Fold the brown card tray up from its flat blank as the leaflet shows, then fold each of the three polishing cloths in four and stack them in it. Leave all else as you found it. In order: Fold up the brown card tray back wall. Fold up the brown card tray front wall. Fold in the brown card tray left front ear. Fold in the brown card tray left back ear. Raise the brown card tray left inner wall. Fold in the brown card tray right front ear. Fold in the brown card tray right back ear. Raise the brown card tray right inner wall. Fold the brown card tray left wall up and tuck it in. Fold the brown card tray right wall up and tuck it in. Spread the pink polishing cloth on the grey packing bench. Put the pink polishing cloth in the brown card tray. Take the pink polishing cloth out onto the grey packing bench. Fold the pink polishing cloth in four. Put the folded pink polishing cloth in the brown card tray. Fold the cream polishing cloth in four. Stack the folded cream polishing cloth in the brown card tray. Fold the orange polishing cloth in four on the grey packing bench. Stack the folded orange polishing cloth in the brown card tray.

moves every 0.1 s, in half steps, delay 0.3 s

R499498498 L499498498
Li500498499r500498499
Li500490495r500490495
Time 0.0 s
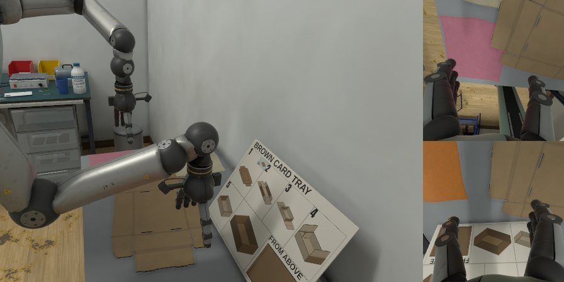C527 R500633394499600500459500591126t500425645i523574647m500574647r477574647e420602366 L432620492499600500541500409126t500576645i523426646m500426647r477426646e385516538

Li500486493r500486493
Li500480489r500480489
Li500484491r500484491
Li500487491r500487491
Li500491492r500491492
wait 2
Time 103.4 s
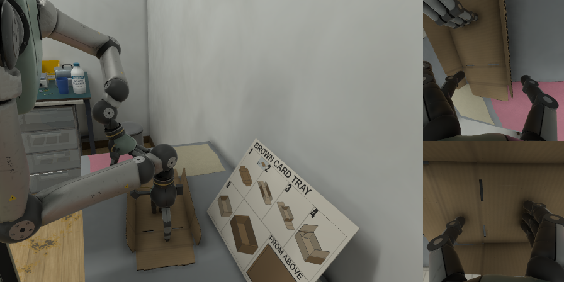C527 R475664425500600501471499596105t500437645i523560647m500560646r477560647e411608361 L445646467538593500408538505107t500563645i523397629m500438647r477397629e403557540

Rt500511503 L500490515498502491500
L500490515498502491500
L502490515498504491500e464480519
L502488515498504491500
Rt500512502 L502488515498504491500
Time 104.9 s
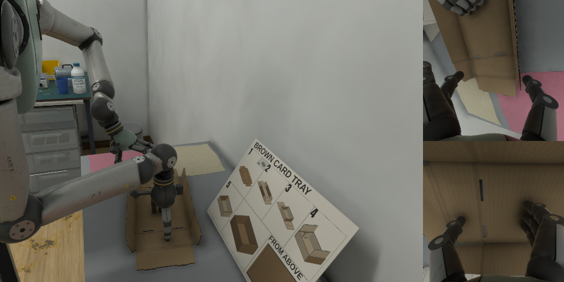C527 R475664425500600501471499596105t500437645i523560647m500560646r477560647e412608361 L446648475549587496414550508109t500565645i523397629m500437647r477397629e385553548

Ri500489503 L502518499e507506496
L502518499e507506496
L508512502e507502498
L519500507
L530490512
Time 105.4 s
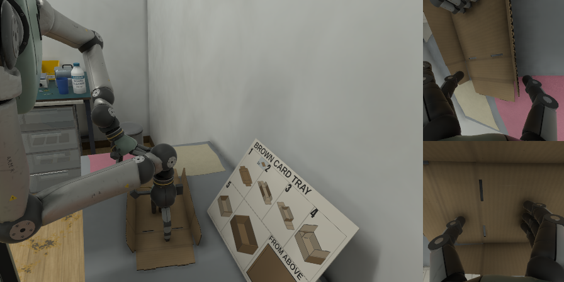C527 R475664425500600501471499596105t500437645i523560646m500561646r477560647e412608361 L446654475549587495413549508109t500565645i523397629m500437647r477397629e386555547

L530490510
L531490507
L535490501
L535490499
L533492495t500499500
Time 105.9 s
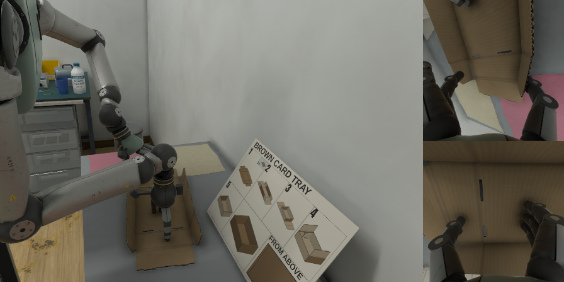C527 R475664425500600501471499596105t500437645i523560646m500560646r477560647e412608361 L453652478549587495414550508110t500565645i523397629m500437647r477397629e389553547

L532492488
L531492484e532500490
L528492481t500498500e532500488
L527494478e533502486
Ri500490503 L524496473
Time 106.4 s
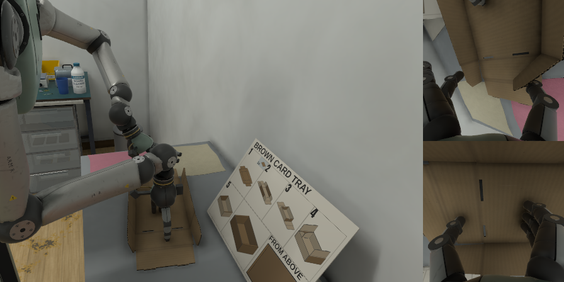C527 R475664425500600501471499596105t500437645i523560646m500560646r477560647e412608361 L461650476549587495414550508110t500566645i523397629m500437647r477397629e396553545

L521496470
L515498469
L511498468
Rt500510501 L509498469
L506500471
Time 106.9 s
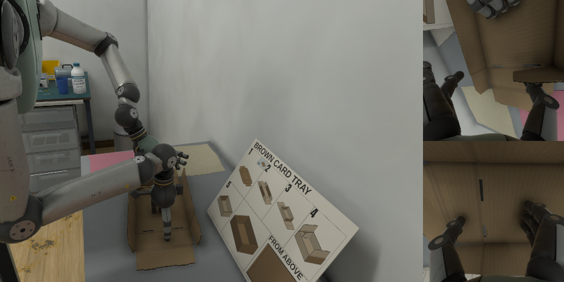C527 R475664425500600501471499596105t500437645i523560647m500560646r477560647e412608361 L467649470549587495414550508109t500564645i523397629m500437647r477397629e403555540

L504502472
Rt500510502 L500502477
L498500483e510504493
L498500491e507498498
hold
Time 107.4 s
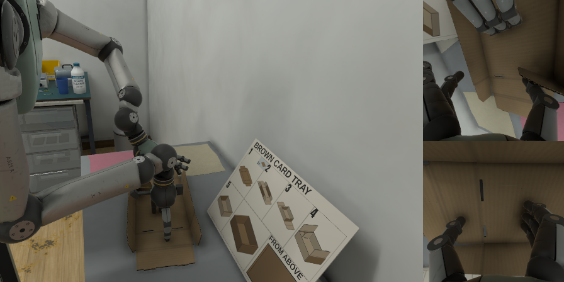C527 R475664425500600501471499596105t500438645i523561647m500560646r477560647e411608361 L468649462549587495414550508109t500564645i523397629m500437647r477397629e408559536

hold
Lt500500501
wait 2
L496498493
L494498486
L495500482
L495502486t500501499
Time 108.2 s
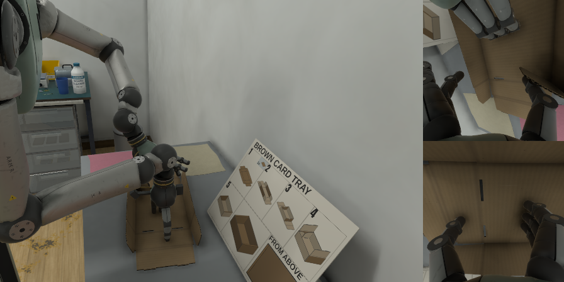C527 R475664425500600501471499596105t500438645i523561647m500560646r477560647e411608361 L468649461549587495414550508109t500564646i523397629m500437647r477397629e409559535

Rt500510503 L496500493
L498498499
L501490513
L502482530
L497474541
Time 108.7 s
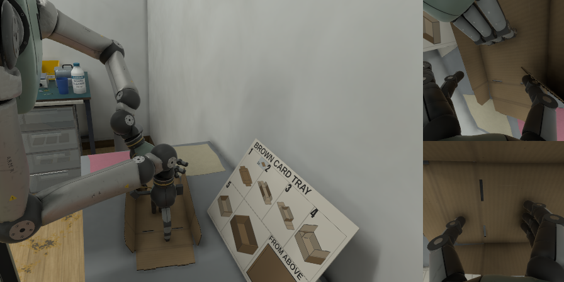C527 R475664425500600501471499596105t500437645i523560647m500560646r477560647e412608361 L467649458549587495414550508109t500564645i523397629m500437647r477397629e410560534

L488470542e471466538
L479464540e467464538
L478464535500500500500e466468532
Ri500490502 L510474532e484474519
Rt500509501 L544490527e507484504
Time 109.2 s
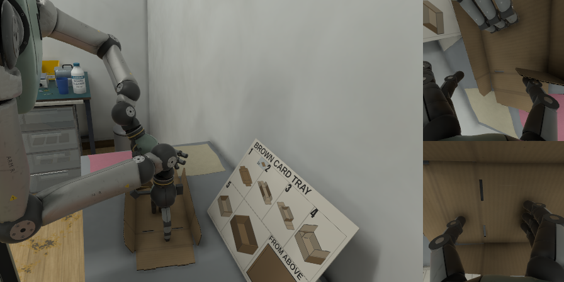C527 R475664425500600501471499596105t500437645i523560647m500560646r477560647e412608361 L465642468550587495414550508110t500565645i523397629m500437647r477397629e403553542

L563496526e519486497
L563496526e520488495
Ri500491503 L565494528e520488495
L563496528e521490493
Rt500510502 L563496528e521490493
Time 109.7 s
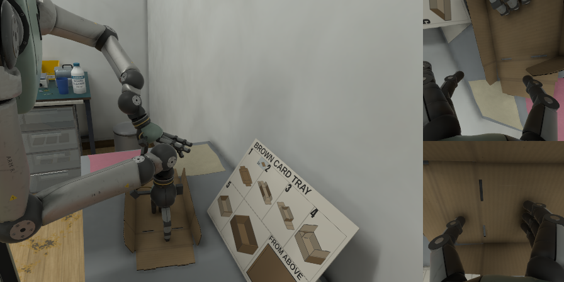C527 R475664425500600501471499596106t500437645i523560646m500561646r477560647e412608361 L475638477550587495414550508110t500565645i523397629m500437647r477397629e403548543

L563496526e521492493
L559500519e524498488
L555506511e528502483
L556508509e528502483
L556508509e528504481
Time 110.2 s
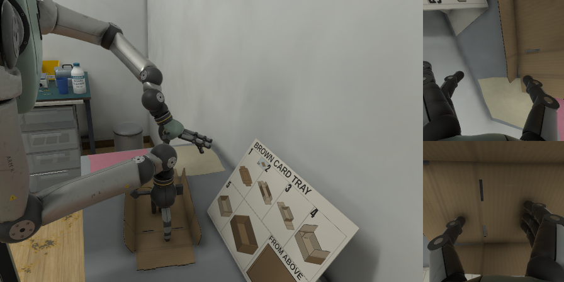C527 R475664425500600501471499596105t500437645i523560646m500561646r477560647e411608361 L490637484550587495414550508110t500565645i523397629m500437647r477397629e410546541

L554510509e529504479
L550514508e529506477
L532532505e518516480
L510552501e507526483
L496562499e500532485
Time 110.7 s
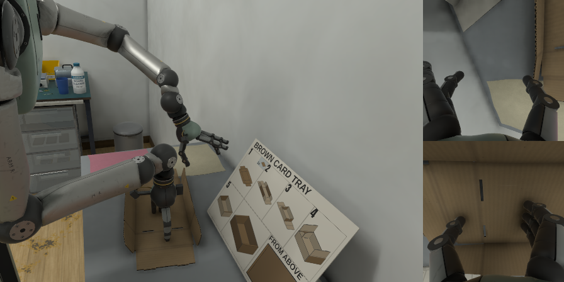C527 R475664425500600501471499596105t500437645i523560646m500561646r477560647e411608361 L506640487549587495414550508110t500565645i523397629m500437647r477397629e418547535

L492558498e497530487
L479532502e487516503
L465504507e474500520
L457492507e470494527
L456492502t500499500e473494524
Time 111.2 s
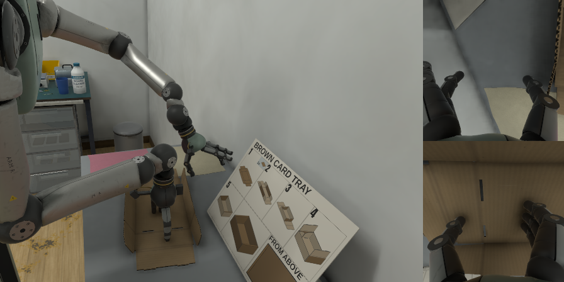C527 R475664425500600501471499596105t500437645i523560647m500560646r477560647e411608361 L505653487549587495414550508110t500565645i523397629m500437647r477397629e417553532

L460494495
L464494488
L464494480
L465492476t500501500
R490536493 L467494470
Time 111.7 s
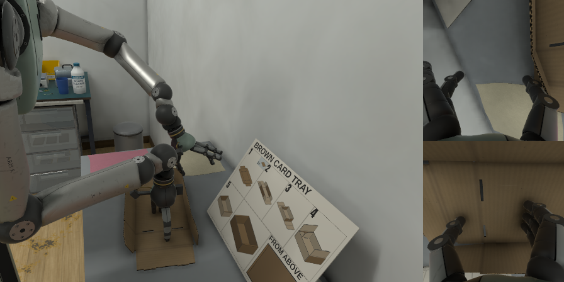C527 R475664425500600501470499596105t500437645i523560647m500560646r477560647e411608361 L495651488550587495414550508109t500564645i523397629m500437647r477397629e410552538

L472494465t500503500
L482496462t500503500e508502494
L488496459t500503500e515502490
L495496459
L499496458t500502499
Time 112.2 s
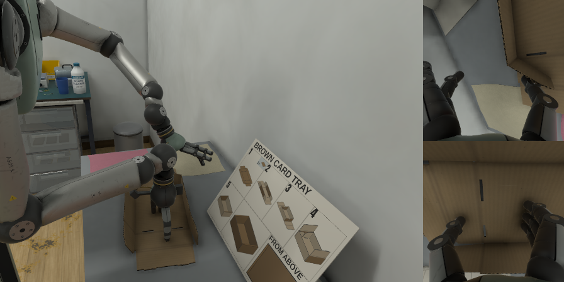C527 R475664425500600501470499595105t500437645i523560647m500560646r477560647e411608361 L487650481550587495414550508108t500564645i523397629m500437647r477397629e409553538

L504498462
L508500463t500501499
L513502466
L517502469t500499500
Rt500509503 L517500476
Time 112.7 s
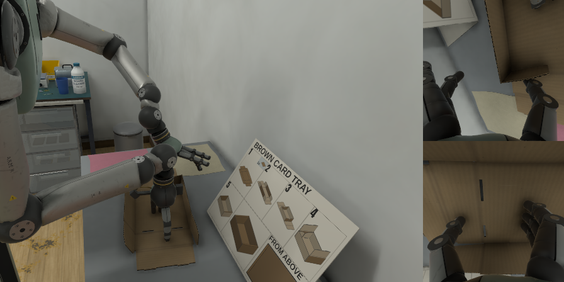C527 R475664425500600501470499595105t500437645i523560647m500560646r477560647e411608361 L487649470550587495414550508111t500567645i523397629m500437647r477397629e414556534

L516502481e518500486
L512502487t500498501
Rt500509502 L508500492
L505500495t500498501
Ri500491502 Lt500498500
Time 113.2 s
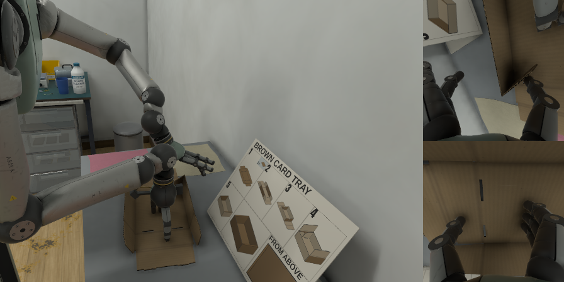C527 R475664425500600501470499595105t500437645i523560647m500560646r477560647e412608361 L490650464550587495414550508111t500566644i523397629m500437647r477397629e419557529

Lt500498500
hold
Ri500492503
hold
Rt500508501 L499500502
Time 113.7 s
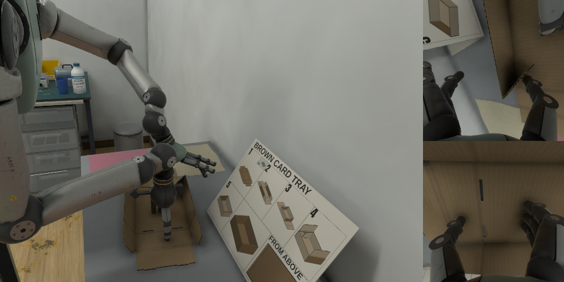C527 R475664425500600500470500595105t500437646i523560646m500560646r477560647e412608361 L491650463550587495414550508109t500564645i523397629m500437647r477397629e419557528

Rt500508501 L490496512
L483494524
L480494536
L480498542t500501500
Rt500507501 L489500547e471484529
